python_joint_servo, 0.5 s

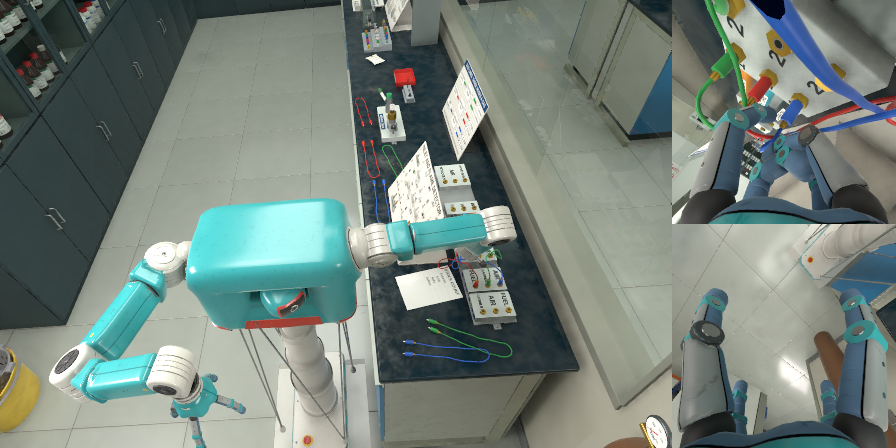R joints 86 40 -46 102 99 -115 -8, 401 -120 1290, 0 0 -100, 0 100 0, 126, tips 0 -73 123, 72 0 123, 0 72 123, -72 0 123. L joints -19 94 -98 98 -138 26 30, -304 635 927, -70 20 -68, 66 -18 -73, 0, tips 0 -17 96, 19 0 123, 0 17 69, -18 0 123. Torso joints 615. Base. Camera 731 227 2226, -67 -5 -74, 3 100 -8
right.servo_j([1.498, 0.694, -0.809, 1.789, 1.730, -2.004, -0.133])
right.gripper.move(0.126)
right.move_thumb(0.000, -0.073, 0.123)
right.move_index(0.072, 0.000, 0.123)
right.move_middle(0.000, 0.072, 0.123)
right.move_ring(-0.072, 0.000, 0.123)
left.servo_j([-0.339, 1.632, -1.709, 1.708, -2.404, 0.462, 0.531])
left.gripper.move(0.000)
left.move_thumb(0.000, -0.017, 0.096)
left.move_index(0.019, 0.000, 0.123)
left.move_middle(0.000, 0.017, 0.069)
left.move_ring(-0.018, 0.000, 0.123)
torso.move(0.615)
base.move(0.000, 0.000, 0.000)

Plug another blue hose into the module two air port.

right.servo_j([1.497, 0.695, -0.809, 1.788, 1.729, -2.004, -0.135])
left.servo_j([-0.325, 1.703, -1.701, 1.801, -2.400, 0.495, 0.525])
left.move_thumb(0.000, -0.023, 0.085)
left.move_index(0.020, 0.000, 0.123)
left.move_middle(0.000, 0.018, 0.079)
left.move_ring(-0.021, 0.000, 0.123)
